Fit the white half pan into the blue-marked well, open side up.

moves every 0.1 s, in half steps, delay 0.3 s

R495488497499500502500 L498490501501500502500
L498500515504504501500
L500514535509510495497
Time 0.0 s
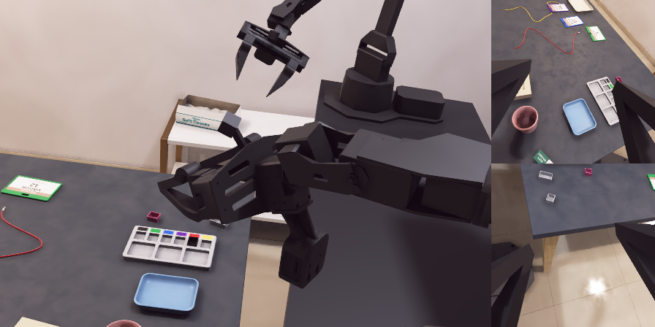C531 R512603494464565433409460511066 L489579371428547550557500582066

L505528563514516492500
L510538589519522486495
L516536610518526484500
L518532624517526485500
L518534630514522484500
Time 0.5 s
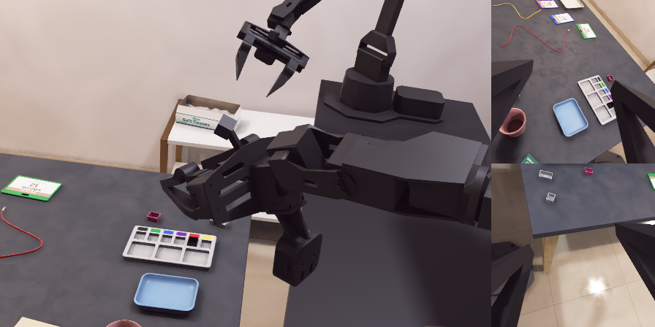C531 R512603494464565433409460511066 L489582376432547556562495579061

L515534635510518485497
L513538634504512486500
L510546632501506487500
L510550626495502491500
L512552617488498493500
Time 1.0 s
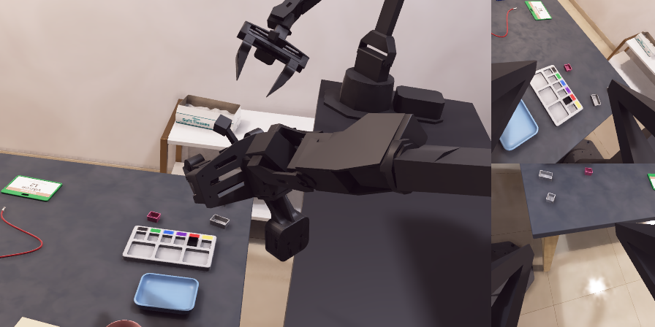C531 R512603494464565433409460511066 L494592401449550570573482566058

L513552613484494494496
L514560615481486491500
L517570620482480486500
L518576617480478489500
L517576612478478489500
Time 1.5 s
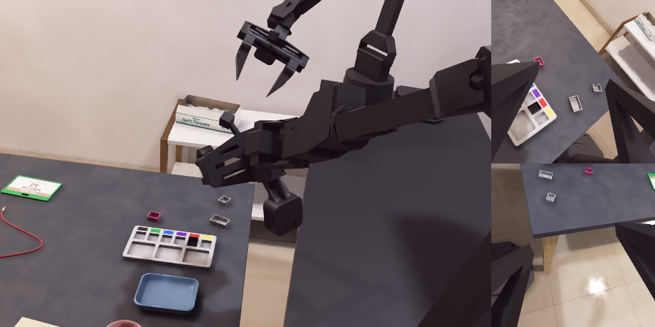C531 R512603494464565433409460511066 L497604424454558567575486564054

L517576603476478490500
L515572589475476486500
L509566570476474482500
L505554548478476481500
L498536532485478483500
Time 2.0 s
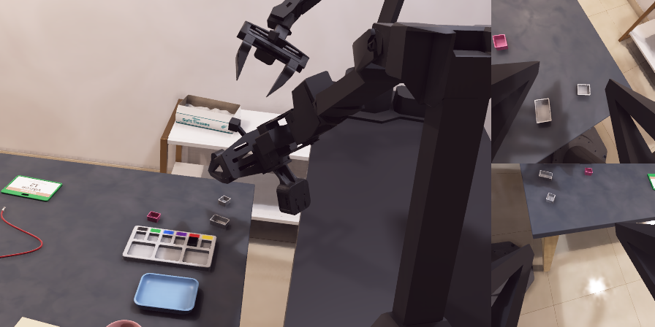C531 R512603494464565433409460511066 L501622445451572549565493576054

L497520518490484488500
L497504513498490492500
hold
hold
hold
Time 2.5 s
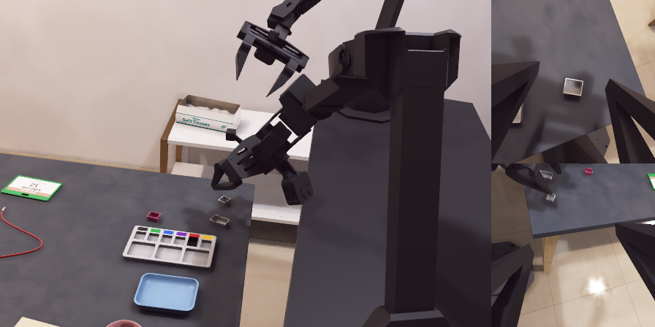C531 R512603494464565433409460511066 L502633452453583530554499584054

L495494512504500501483
L497504513
L501518510504498501500
L502530508502496501500
L504532505
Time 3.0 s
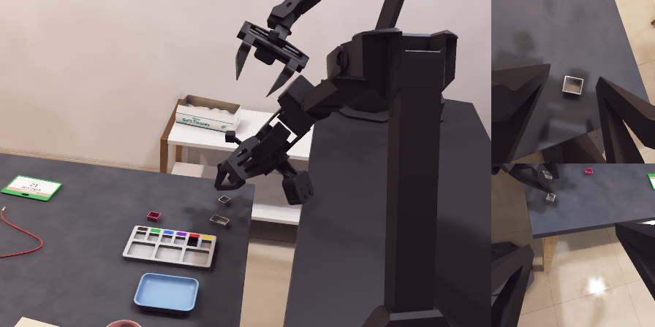C531 R512603494464565433409460511066 L502635452454584529553499585037

L505530505502498499500
L504518505
L501510504
hold
hold
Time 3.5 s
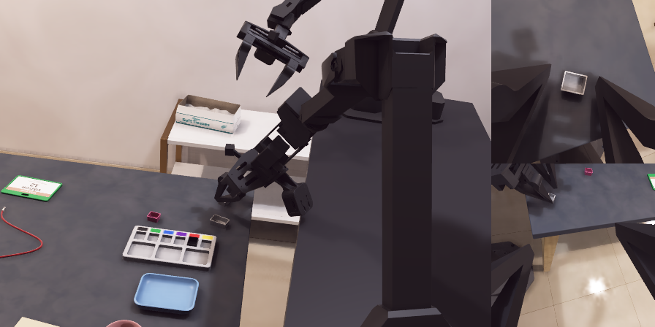C531 R512603494464565433409460511066 L502641452454584529550498587037

hold
hold
L501494502502500501478
hold
hold
L501494504502502499495
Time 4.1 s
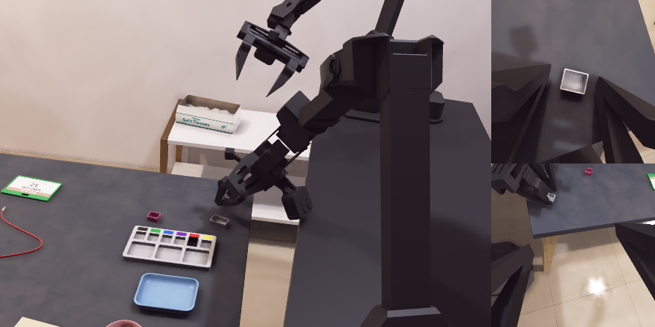C531 R512603494464565433409460511066 L502643453454584529550498587037

L497476505502498499500
L491446505502490499500
L482424488499482496500
L471412464496476495500
L459412443494472493500
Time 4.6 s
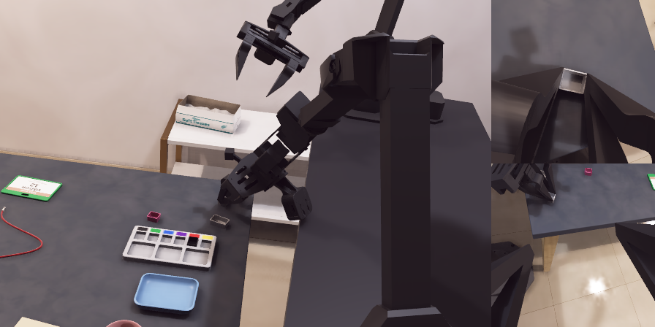C531 R512603494464565433409460511066 L502643452454584528550498587018

L448426425494468493500
L442442412492468492500
L438454405490470493500
L438470405488470493500
L439490407485470492500
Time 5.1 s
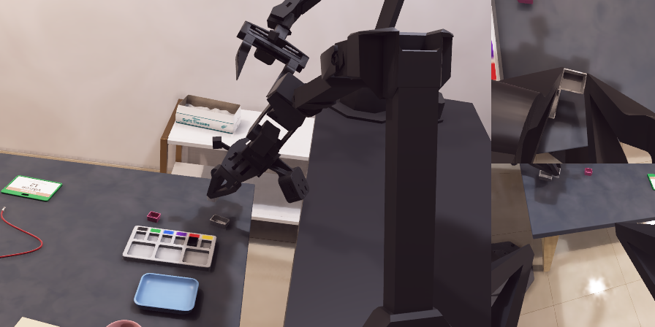C531 R512603494464565433409460511066 L496634442454588513535504594018

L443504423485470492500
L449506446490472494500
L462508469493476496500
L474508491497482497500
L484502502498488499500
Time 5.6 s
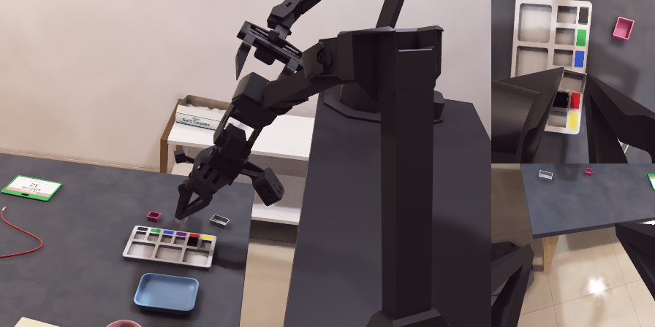C531 R512603494464565433409460511066 L484633423459591493515514598018

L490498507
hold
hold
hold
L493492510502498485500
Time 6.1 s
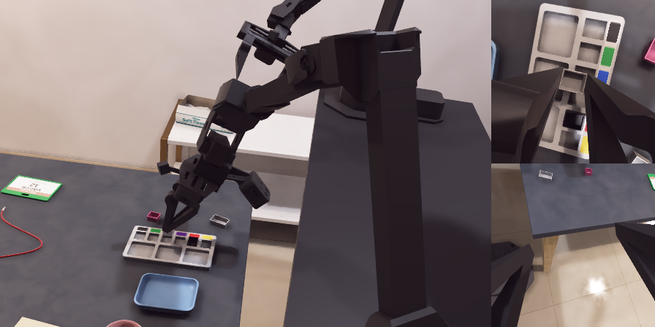C531 R512603494464565433409460511066 L481636419463592485506519598018

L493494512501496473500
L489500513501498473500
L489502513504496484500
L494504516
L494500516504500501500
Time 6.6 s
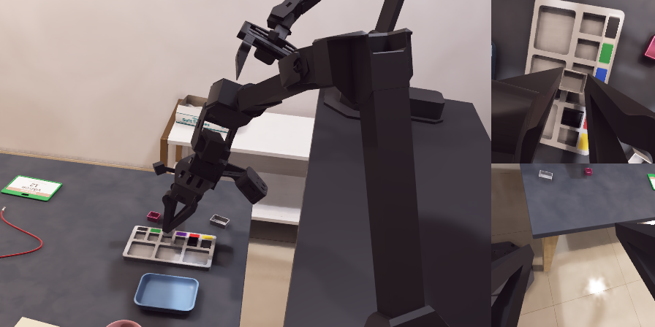C531 R512603494464565433409460511066 L481637420471594484508519598019

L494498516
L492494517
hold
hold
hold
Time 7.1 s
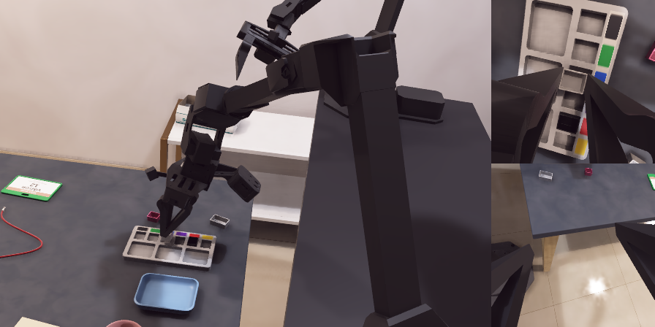C531 R512603494464565433409460511066 L480640421477596483507519598019

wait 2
L492488515
L490490517503500503500
L488490518
L490490515
L491492513
L491494513
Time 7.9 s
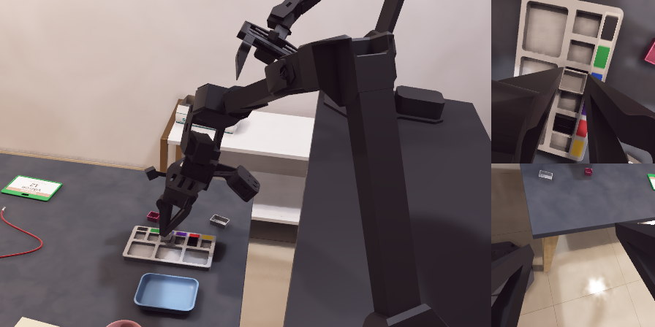C531 R512603494464565433409460511066 L480640422476596484507519598019

L493496512503502503500
L496492509508500506500
L499490504510500507500
L501490502518500514500
L502492501523500516500
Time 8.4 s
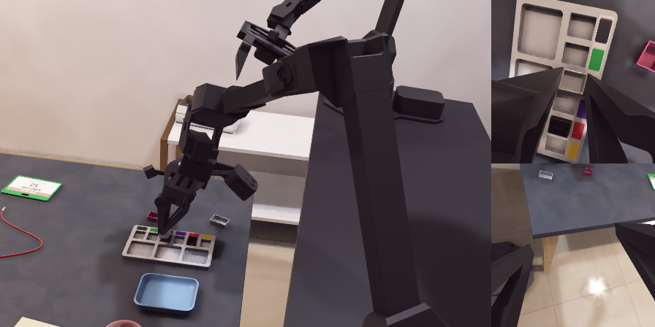C531 R512603494464565433409460511066 L479640423476596484507519598019

L502494501529500521500
L501496502531500520500
L501496502528502519500
L501494502521502515500
L502494501513504511500
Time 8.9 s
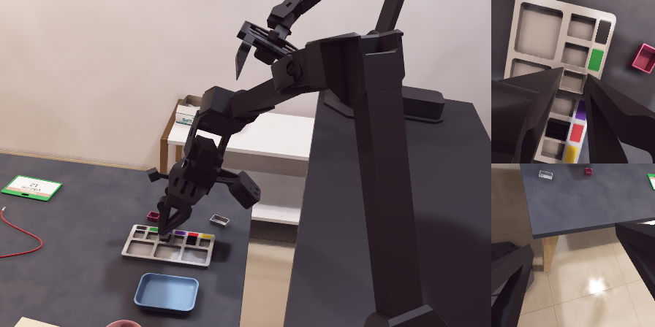C531 R512603494464565433409460511066 L479640423468594493504508600019

hold
L503494503505502503500
hold
L501492504502500499500
L497484505497498497500
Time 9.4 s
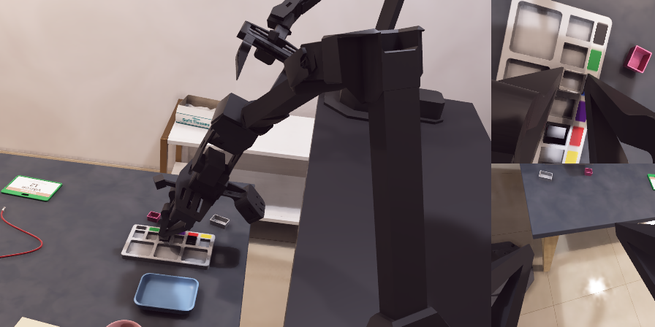C531 R512603494464565433409460511066 L479641423459591506504496600019

L495474505490498493500
L495466504484498486500
L496464501478498481500
L501470498477496477500
L505476496478494479500
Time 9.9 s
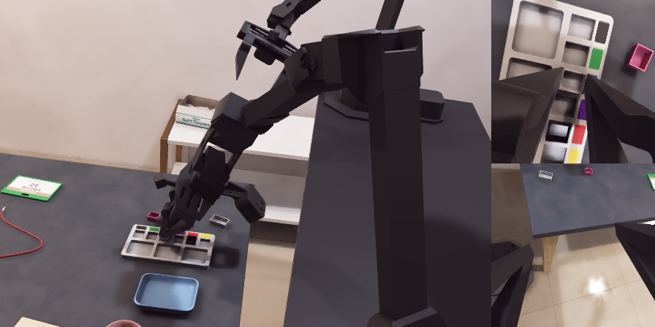C531 R512603494464565433409460510066 L479640422461592503505499600019

L506484498483496484500
L502488501489496489500
hold
hold
hold
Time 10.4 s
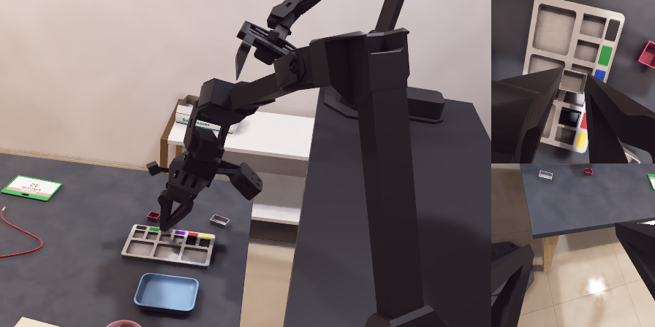C531 R512603494464565433409460510066 L480637421474596487505515599019

L493488506502500501500
L494490508
L491496511
L488502516505500503500
L486504516
L486502516
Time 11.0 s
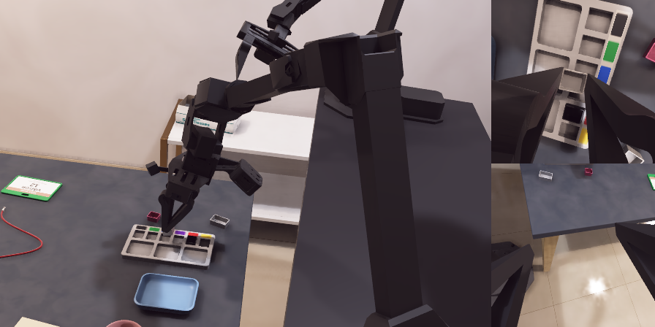C531 R512603494464565433409460510066 L481637420477596483504518598019

L485498514
hold
L489492511
hold
hold
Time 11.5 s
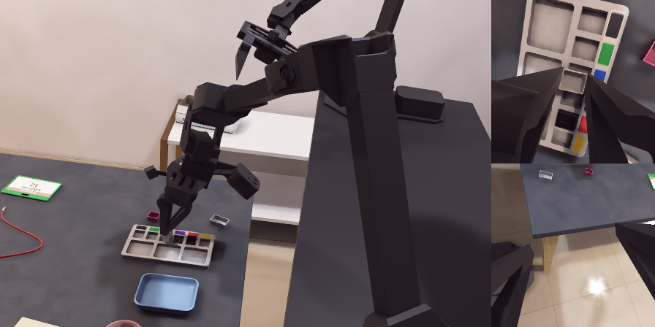C531 R512603494464565433409460510066 L480639422477596484505518598019

hold
L489490511
L487492512503500503500
L487492512
L487492512502500501500
L487492512
hold
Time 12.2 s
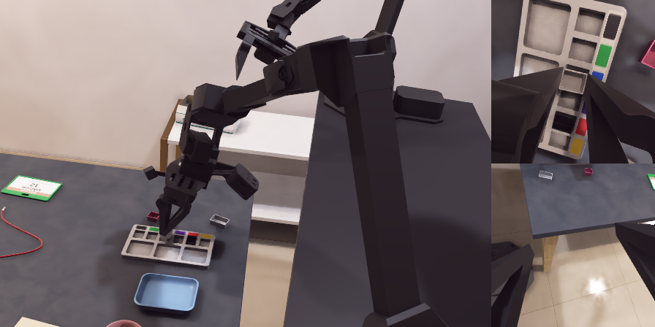C531 R512603494464565433409460510066 L480640422477596484505518598019

L491494511
L491494511505498503500
L494490510508500506500
L496486509511500509500
L499486504516502514500
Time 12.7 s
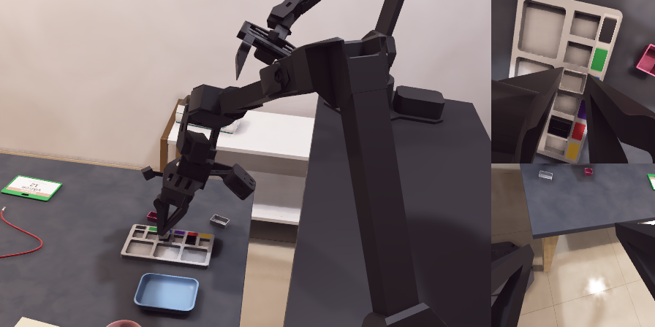C531 R512603494464565433409460510066 L479641423477596483505518598019

L499484504524502520500
L499486504529504523500
L499488504530504525500
L501488504527504522500
L502486506521504517500
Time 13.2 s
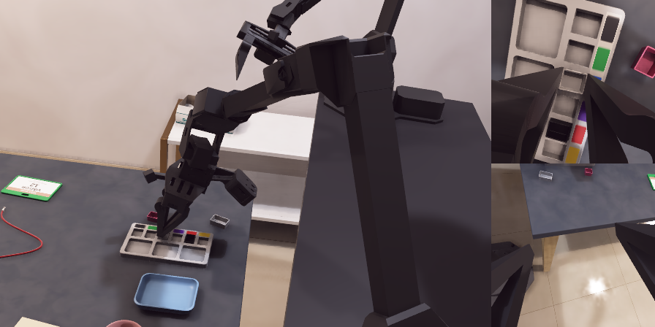C531 R512603494464565433409460510066 L478642423472595489503512599019

L502486506
L502486506508504506500
hold
hold
L503482503
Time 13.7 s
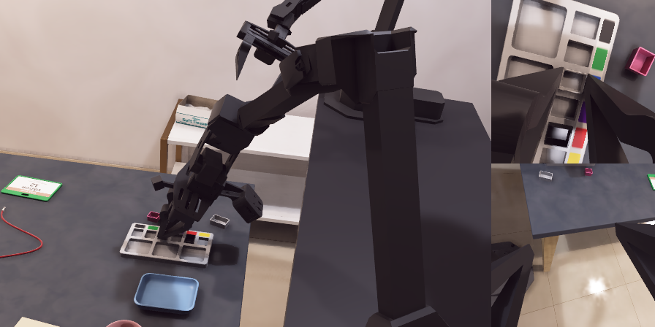C531 R512603494464565433409460510066 L478642423460592504503497600019

L503478503502500501510
L502478501502500501509
hold
L499478504
L498474507
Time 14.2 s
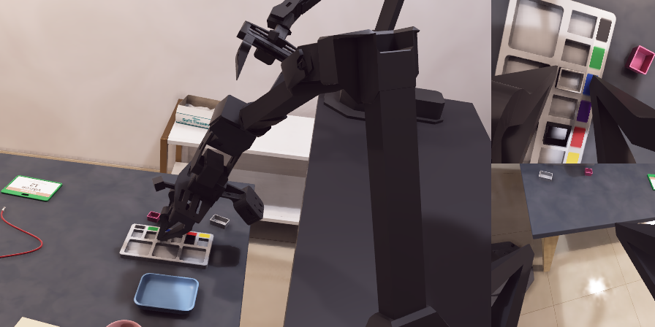C531 R512603494464565433409460510066 L479642423460591504504497600028

L497454511505500503500
L496428516507500504506
L502396520
L512372520510500506511
L525366516
L536374511507500504503
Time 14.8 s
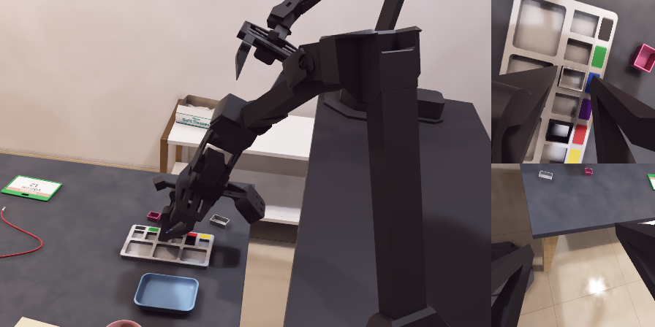C531 R512603494464565433409460510066 L479640422461592503503499600029

L538400504
L535426498505500503500
L522450498
hold
hold
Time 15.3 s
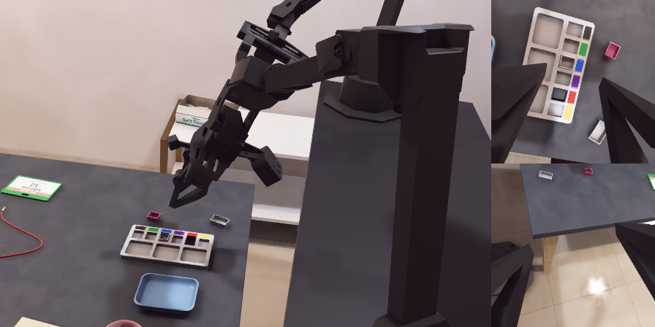C531 R512603494464565433409460510066 L484622423460591503503498600043

hold
hold
hold
hold
hold
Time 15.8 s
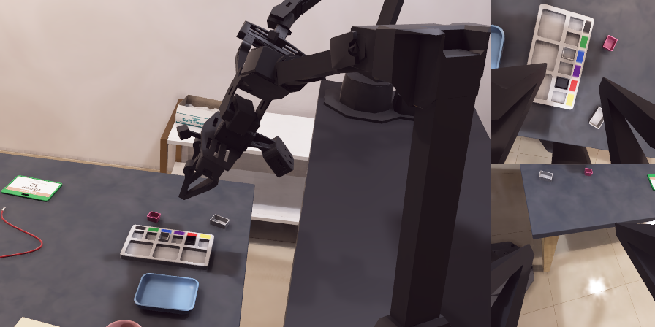C531 R512603494464565433409460510066 L487619422460591503503498600043

hold
hold
hold
hold
hold
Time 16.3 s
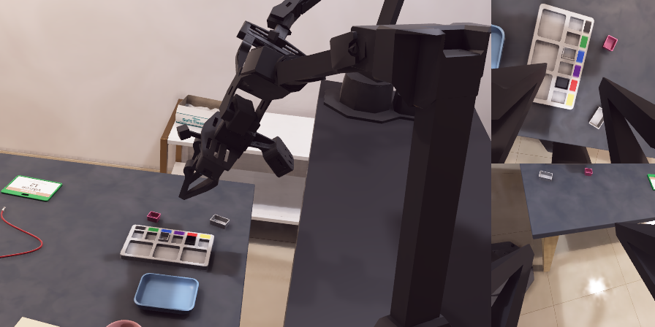C531 R512603494464565433409460510066 L487619422460591503503498600043

hold
hold
hold
hold
hold
hold
hold
hold
hold
hold
hold
hold
hold
hold
hold
hold
hold
hold
hold
hold
hold
hold
hold
hold
hold
hold
hold
hold
hold
R498488499
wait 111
done
